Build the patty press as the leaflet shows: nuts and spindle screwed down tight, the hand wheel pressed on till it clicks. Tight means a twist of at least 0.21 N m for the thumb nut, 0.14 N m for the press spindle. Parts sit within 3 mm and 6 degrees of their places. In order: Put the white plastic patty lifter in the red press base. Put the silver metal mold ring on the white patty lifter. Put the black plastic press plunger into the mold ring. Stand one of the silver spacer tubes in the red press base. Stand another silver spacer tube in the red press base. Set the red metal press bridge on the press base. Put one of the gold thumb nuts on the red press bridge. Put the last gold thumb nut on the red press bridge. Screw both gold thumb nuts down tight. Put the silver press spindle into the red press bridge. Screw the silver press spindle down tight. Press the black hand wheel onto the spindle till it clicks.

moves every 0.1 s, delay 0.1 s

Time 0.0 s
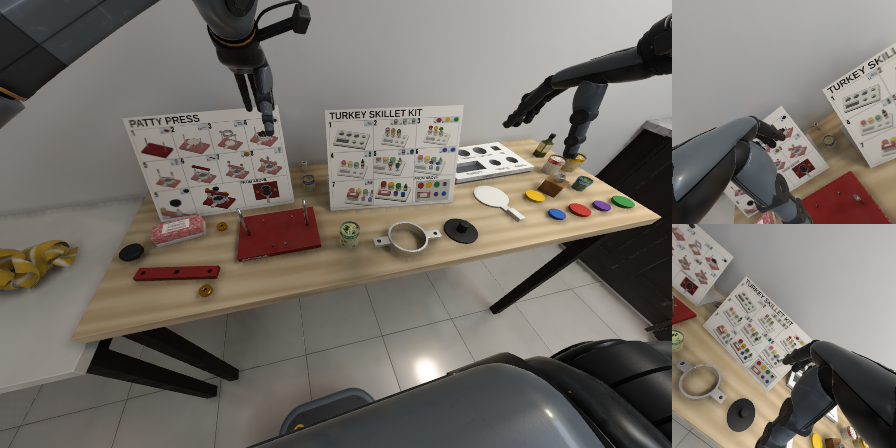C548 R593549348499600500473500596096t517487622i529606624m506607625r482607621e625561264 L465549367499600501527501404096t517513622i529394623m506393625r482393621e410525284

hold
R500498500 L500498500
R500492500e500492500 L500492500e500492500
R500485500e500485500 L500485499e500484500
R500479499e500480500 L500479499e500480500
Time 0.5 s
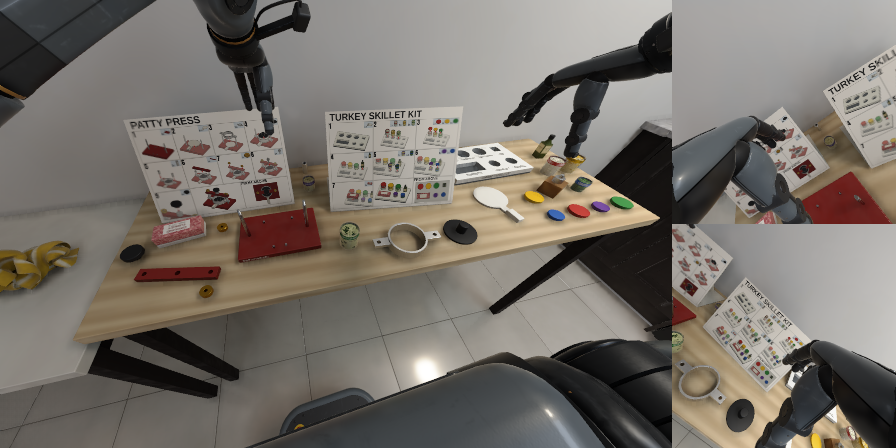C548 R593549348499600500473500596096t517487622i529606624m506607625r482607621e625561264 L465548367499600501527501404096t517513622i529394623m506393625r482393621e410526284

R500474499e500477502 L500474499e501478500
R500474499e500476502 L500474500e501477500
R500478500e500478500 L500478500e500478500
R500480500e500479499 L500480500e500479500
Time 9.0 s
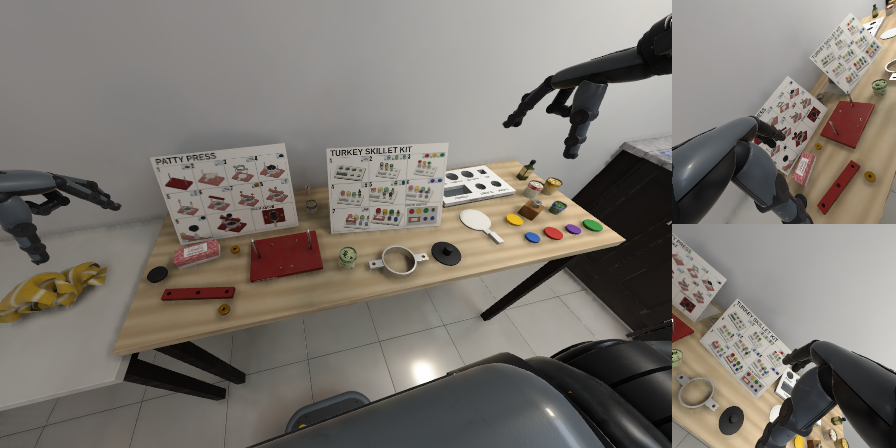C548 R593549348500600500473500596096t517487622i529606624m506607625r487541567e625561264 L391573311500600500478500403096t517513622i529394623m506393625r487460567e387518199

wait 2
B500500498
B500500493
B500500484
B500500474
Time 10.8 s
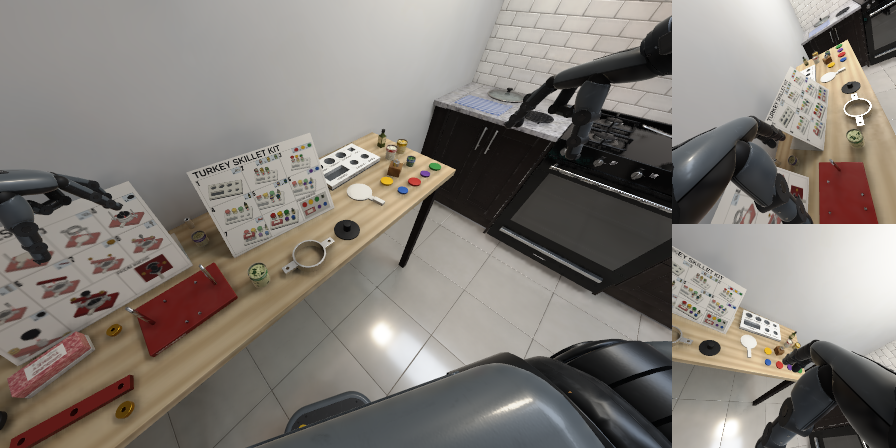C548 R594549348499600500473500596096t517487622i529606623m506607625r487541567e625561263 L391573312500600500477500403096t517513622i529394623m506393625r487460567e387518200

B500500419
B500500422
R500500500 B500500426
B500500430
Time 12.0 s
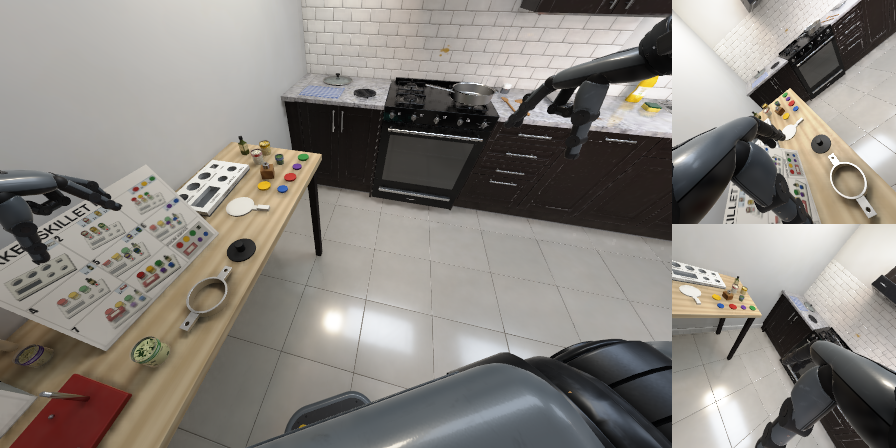C548 R594549348499600500473500596096t517487622i529606623m506607625r487541567e625561264 L391573312500600500477500403096t517513622i529394623m506393625r487460567e387518200

R498500500 L499500499 B502500495
B509500494
B522500485
B536499474
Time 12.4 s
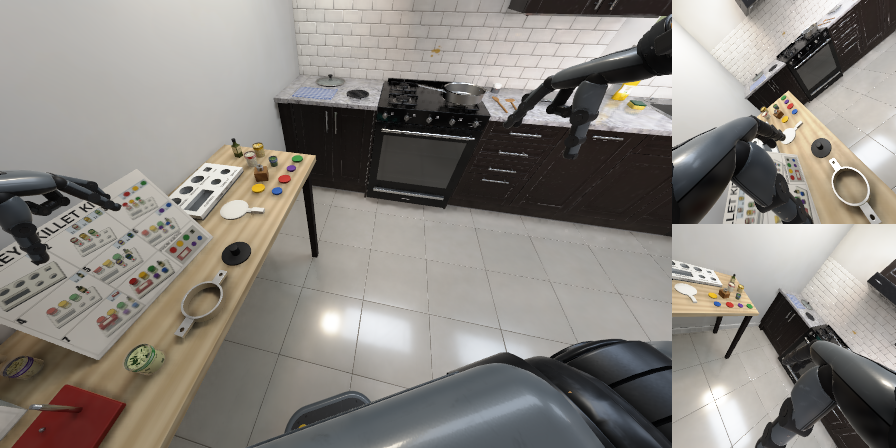C548 R593549348499600500473500596096t517487622i529606623m506607625r487541567e625561265 L391573312500600501477501403096t517513622i529394623m506393625r487460567e387518199

R500503508 B547498465
L500503509 B554498461
B559498460
B560498459
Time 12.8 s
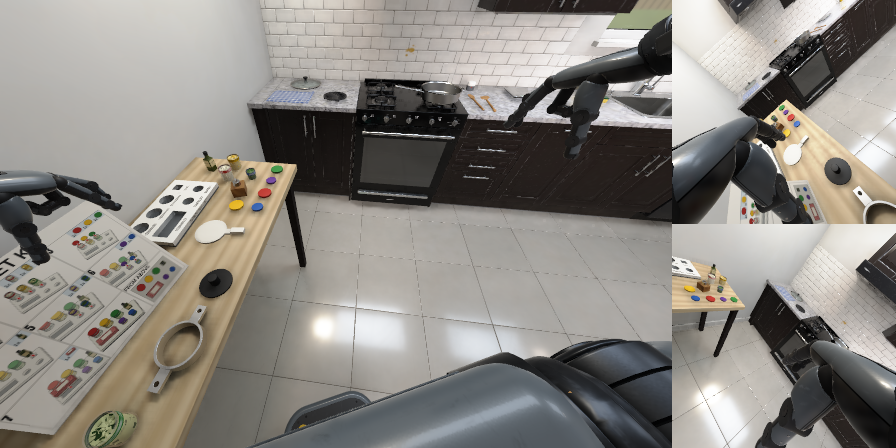C548 R594549348500600500473500596096t517487622i529606623m506607625r487541567e626561262 L391573311500600500477500403096t517513622i529394623m506393625r487460567e389518194

B556498460
L501499498 B549498465
B540499472
B529499481
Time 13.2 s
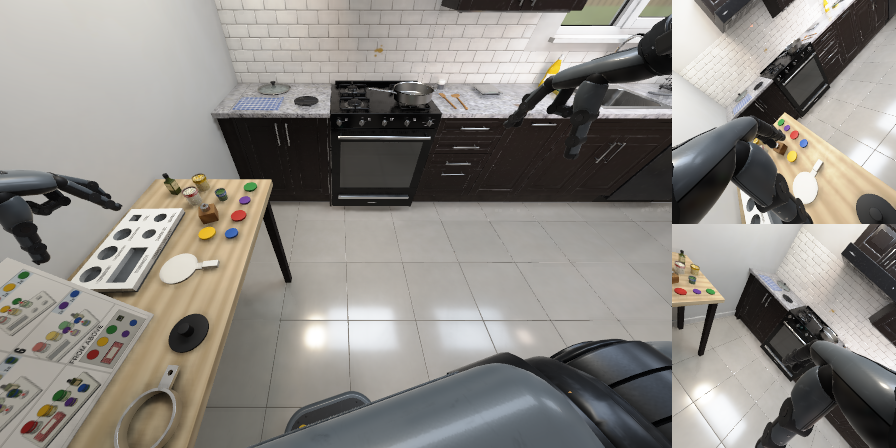C548 R594549348500600499473501596096t517487622i529606623m506607625r487541567e626561263 L391573311500600500477500403096t517513622i529394623m506393625r487460567e387518199

B515500491
R500498495 L500498494
R500497493
hold
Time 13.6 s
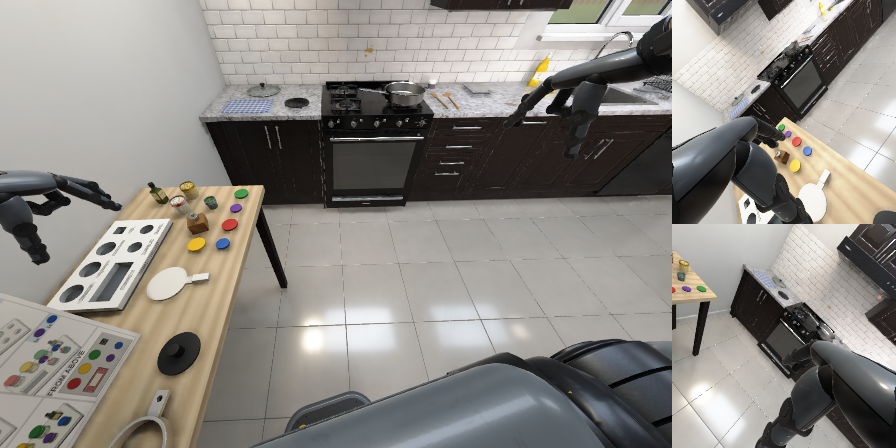C548 R593549348500600499473501596096t517487622i529606623m506607625r487541567e625561263 L391573311500600500477500403096t517513622i529394623m506393625r487460567e387518199

hold
hold
hold
hold
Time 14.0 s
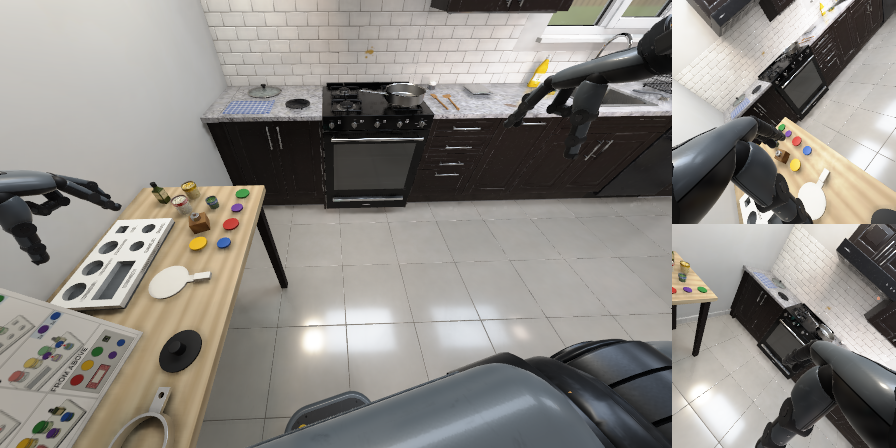C548 R593549348500600500473500596096t517487622i529606623m506607625r487541567e625561263 L391573311500600500477500403096t517513622i529394623m506393625r487460567e387518199

hold
hold
L500502501500499500500t500499500m500501500
L502512514500495500500t500494502i499506501m500506500
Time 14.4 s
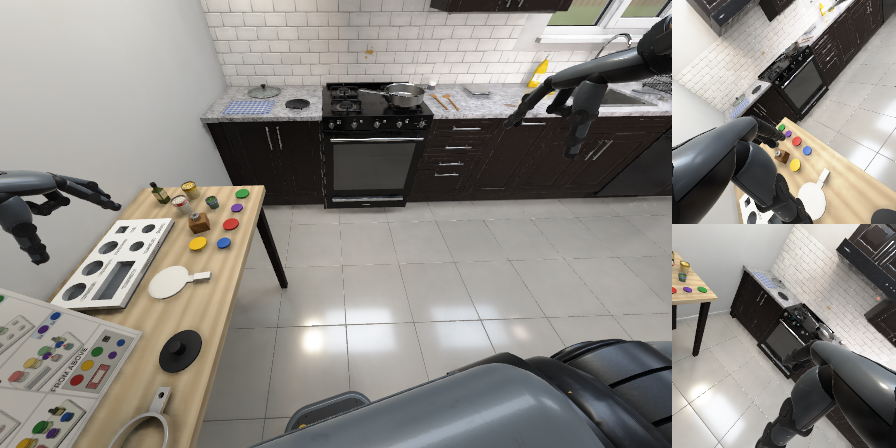C548 R593549348500600500473500596096t517487622i529606623m506607625r487541567e625561264 L391573312500600500478500403096t517513622i529394623m506393625r487460567e387518200

L505523527500491500500t500489502i499511501m500512500
L506537534500488499500t500486502i499511501m500512500
L506548536500487499500t500489500i499512500m500512500
L506555532500487500500t500491499i499512500m500512500
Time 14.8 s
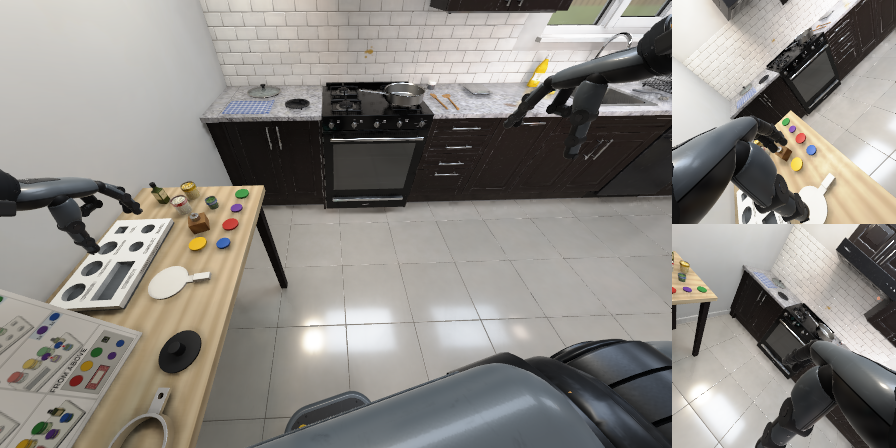C548 R593549348499600500473500596096t517487622i529606623m506607625r487541567e625561264 L393588325501600499494499400075t517499624i528407625m506407625r487460567e378531212

L506557528501489500500t500491499i499511500m500511500
L505560523501491500500t500496500i500502500m500503500
L504562518501493501500t500485500i500507500m500507499r500500498
L503563514501494501500t500499500i500501500m500501500r500501500
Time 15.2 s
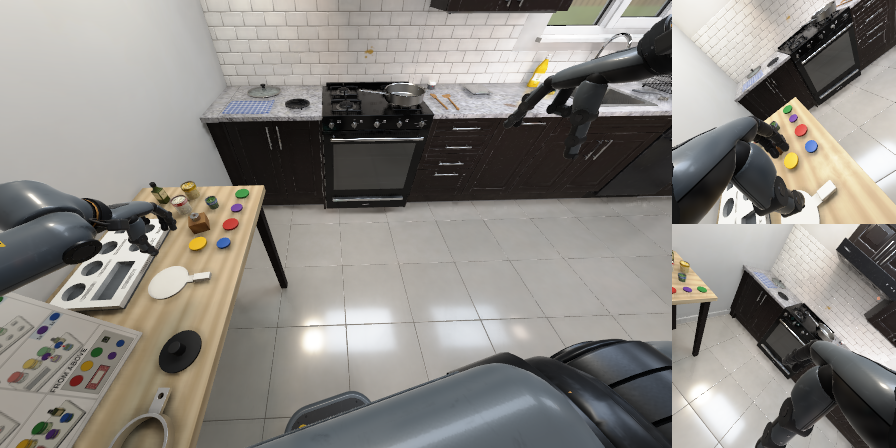C548 R593549348500600500473500596096t517487622i529606623m506607625r487541567e625561264 L395614335500600499508499400056t517490624i527417625m506416624r487459566e374552224

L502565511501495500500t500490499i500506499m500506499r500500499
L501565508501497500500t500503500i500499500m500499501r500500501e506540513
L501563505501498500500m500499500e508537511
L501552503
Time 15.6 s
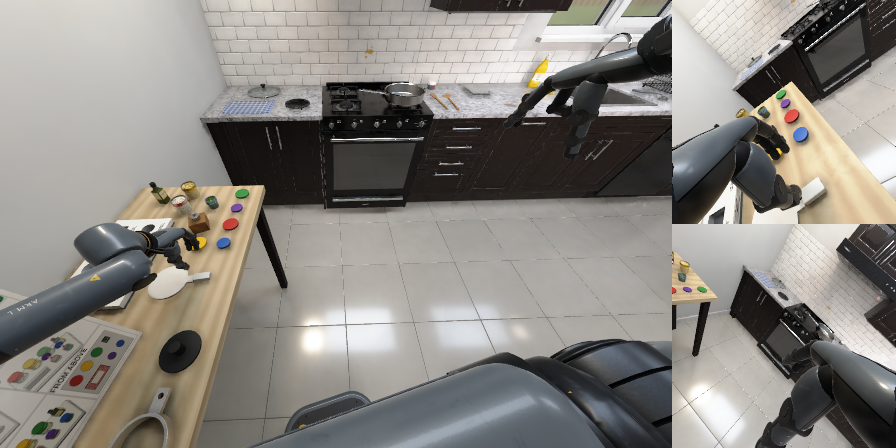C548 R593549348500600500473500596096t517487622i529606623m506607625r487541567e625561264 L396642339500600500513499401051t517486624i527419625m506419625r487460566e376570231

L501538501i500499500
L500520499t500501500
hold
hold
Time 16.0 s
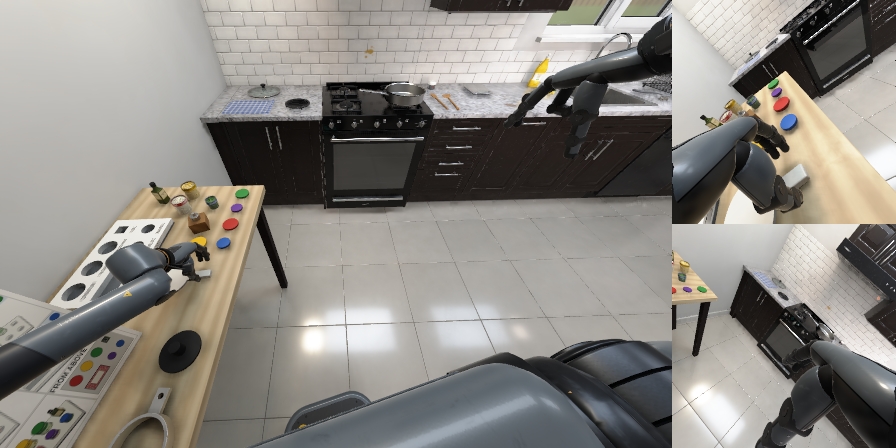C548 R593549348500600500473500596096t517487622i529606623m506607625r487541567e625561264 L396652339500600500513500401053t517488624i527418625m506418624r487460567e378576231

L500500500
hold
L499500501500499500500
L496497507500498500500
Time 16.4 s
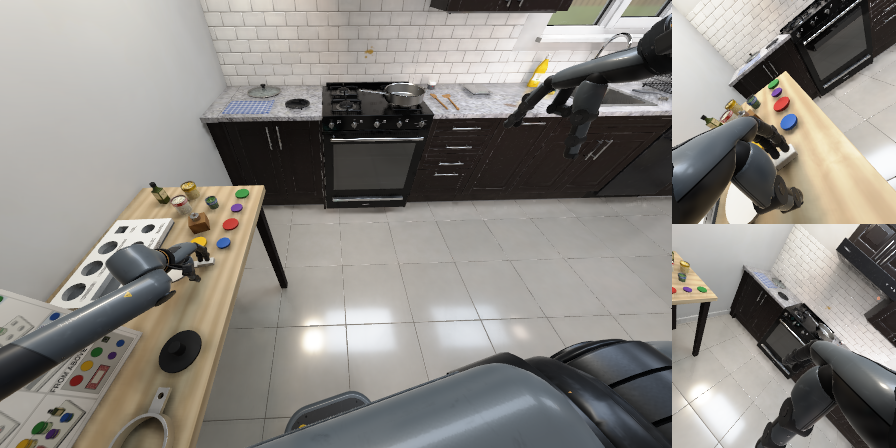C548 R593549348500600500473500596096t517487622i529606623m506607625r487541567e625561264 L396652339500600500513500401053t517488624i527418625m506418624r487460567e378576231

L493494514500497500500
L493498516500496500500
L494504513
L497505506
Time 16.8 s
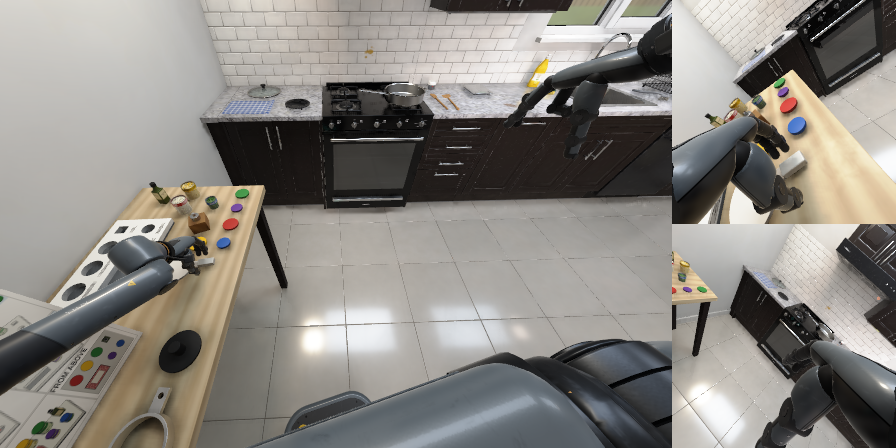C548 R593549348500600500473500596096t517487622i529606623m506607625r487541567e625561264 L393651345500600500518500402053t517488624i527418625m506418624r487460567e379577235

L499501502500499501500
hold
L500499500500500500500
hold
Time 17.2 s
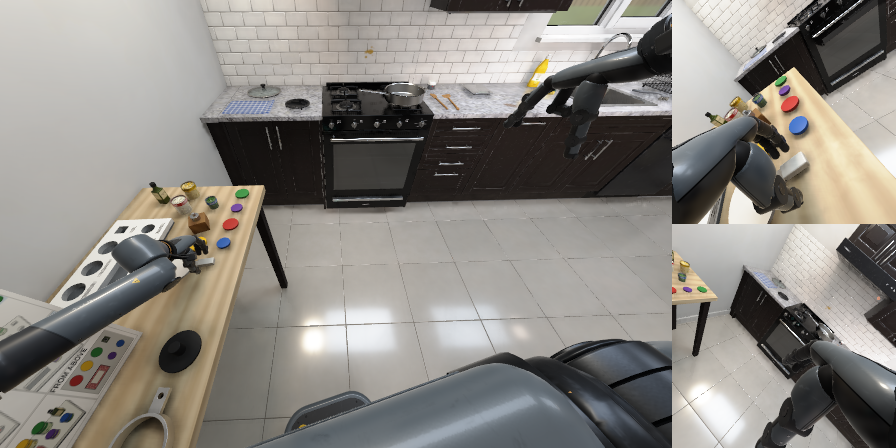C548 R593549348500600500473500596096t517487622i529606623m506607625r487541567e625561264 L392652346500600500519500402053t517488624i527418625m506418624r487460567e380579237

L500500500
hold
L498501507500499500500
L495502513
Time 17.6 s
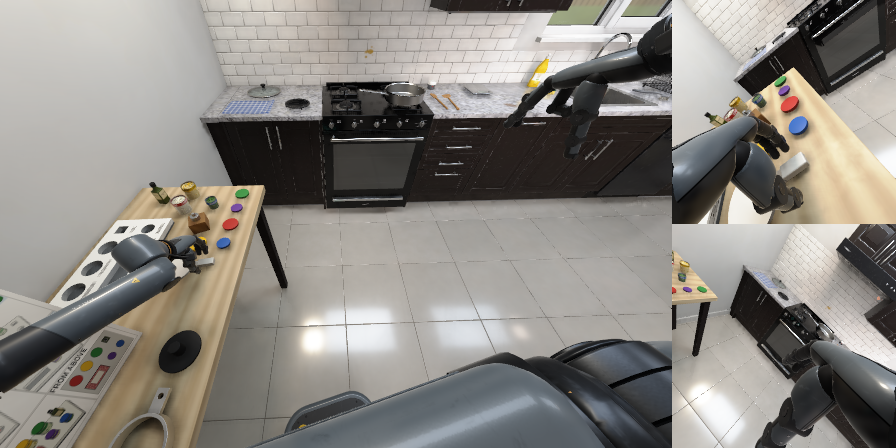C548 R593549348500600500473500596096t517487622i529606623m506607625r487541567e625561264 L392652346500600500519500402053t517488624i527418625m506418624r487460567e380579237

L496502511
hold
hold
hold
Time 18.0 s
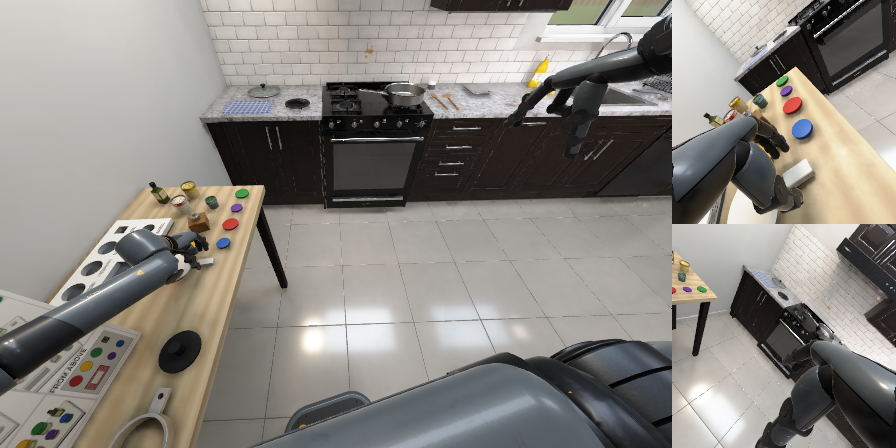C548 R593549348500600499473500596096t517487622i529606623m506607625r487541567e625561263 L391653350500600500520500402053t517488624i527418625m506418624r487460567e381580240

hold
hold
L501500500t500495500i500505500m500505500
L502500498501502500500
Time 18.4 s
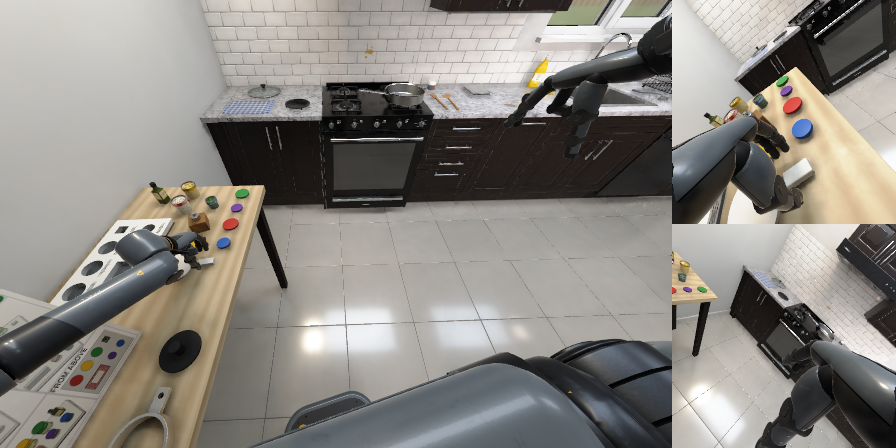C548 R593549348500600500473500596096t517487622i529606623m506607625r487541567e625561264 L391653350500600500520500402053t517488624i527418625m506418624r487460567e381580240

L502501497501503499500i500505500m500505500
L501503498500502499500t500501500i500501500m500501500
L500505500t500494499i500504499m500503499r500500499
L500505501t500499500i500502500m500501500r500501500
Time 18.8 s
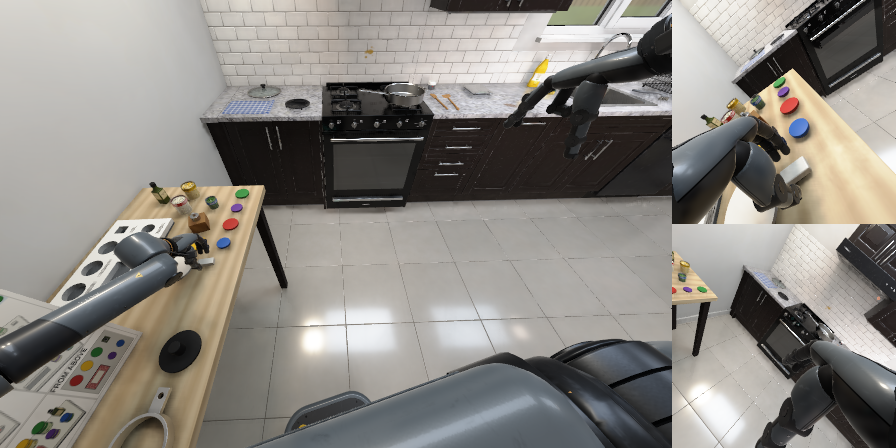C548 R593549348500600500473500596096t517487622i529606623m506607625r487541567e625561264 L392654349501600500517500401044t517484624i526423625m506423624r487460567e381580239

L500505500t500496500i500502500m500502500r500500499
L500506500t501489498i500506499m500506499r500500498
L500506500t500499500i500501500m500500501r500499500
L500506499i500499500m500500501r500500501
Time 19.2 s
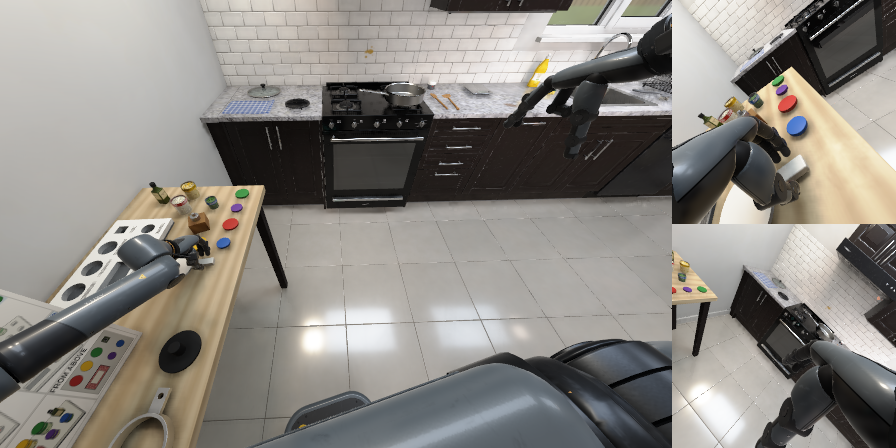C548 R593549348500600500473500596096t517487622i529606623m506607625r487541567e625561264 L392656349501600500517500401030t518475623i526429624m506428624r487460565e381581240

L500505499t499506501m500498501
L500505500
L500506500
L500506500
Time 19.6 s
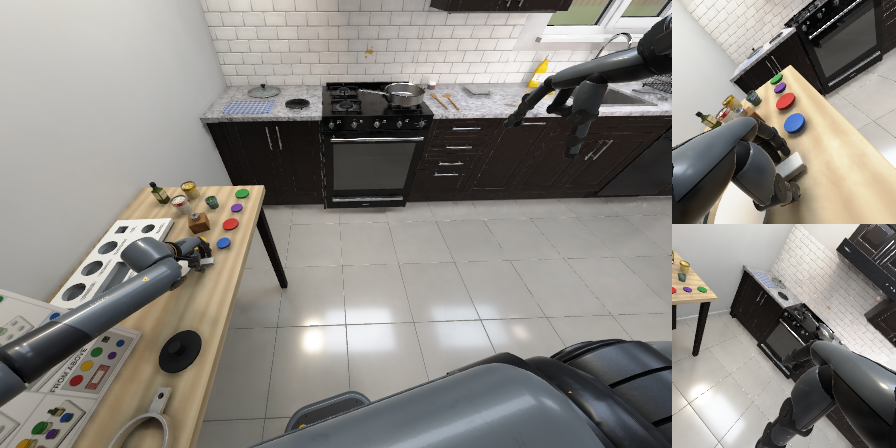C548 R593549348500600500473500596096t517487622i529606623m506607625r487541567e625561264 L392658349501600500517500401038t517481624i526426624m506426625r487460566e382582240

L500504500
L500502500
L500500500
hold
hold
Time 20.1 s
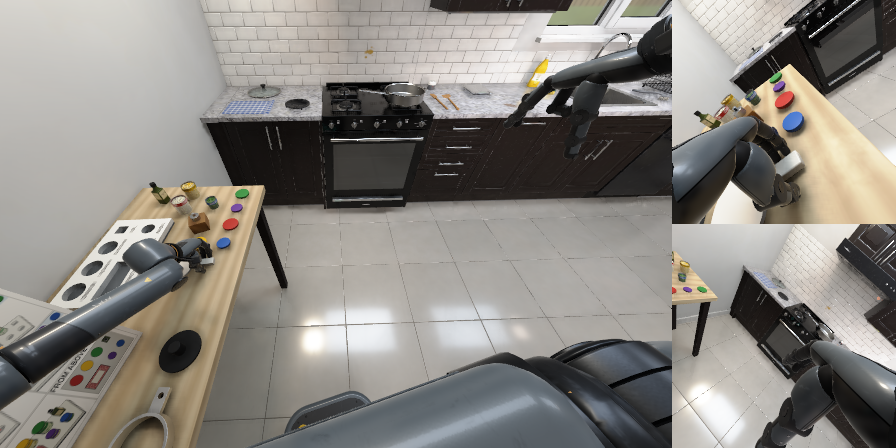C548 R593549348499600500473500596096t517487622i529606623m506607625r487541567e625561264 L392659349501600500517500401039t517481624i526426624m506426625r487460566e382583240

hold
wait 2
L499499500t500494500i500504500m500505500
L499498500
L500498500t500494500i500504500m500505500
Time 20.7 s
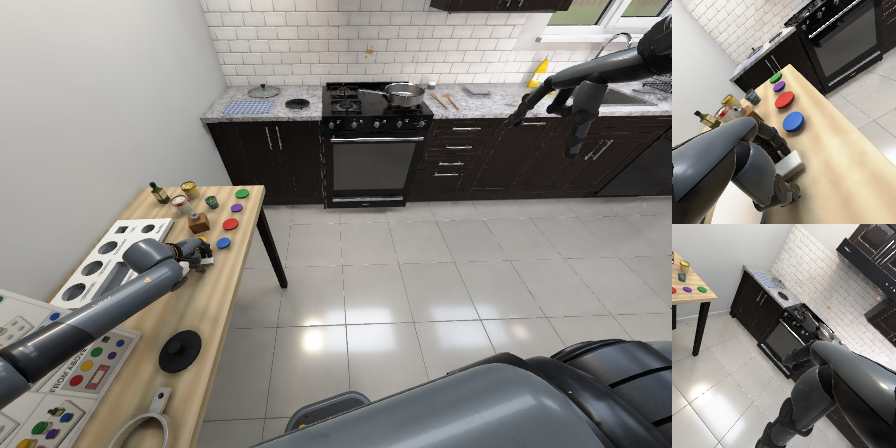C548 R593549348499600500473500596096t517487622i529606623m506607625r487541567e625561264 L392659349501600500517500401037t517480624i526427624m506426625r487460566e382583240

Lt500495500i500504500m500505500
Lt500496500i500504500m500505500
Lt500496500i500504500m500505500
Lt500496500i500504500m500506500
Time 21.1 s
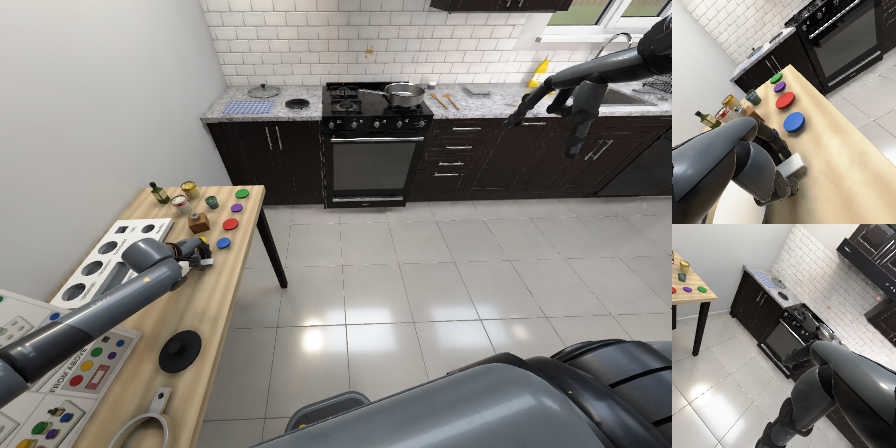C548 R593549348500600500473500596096t517487622i529606623m506607625r487541567e625561264 L392659349501600500517500401023t517473624i525433624m506434625r487460566e382583240

Lt500501500i500504500m500500499
Li500504500m500500499
Lt501487496i500504498m500507497r500500499
Lt503473491i499509497m500513495r500500497
